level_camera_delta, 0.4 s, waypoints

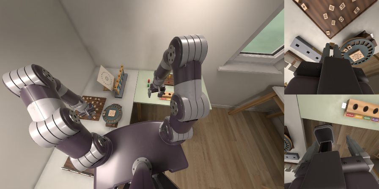R 107 638 384, 0 100 0, 97 0 23, 94. L -392 721 251, -1 100 0, 85 1 53, 16. Base. Camera 1647, 0 86 52, 100 0 0

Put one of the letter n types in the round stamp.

R500500500500500500500 L574515490500507499484 B500500500
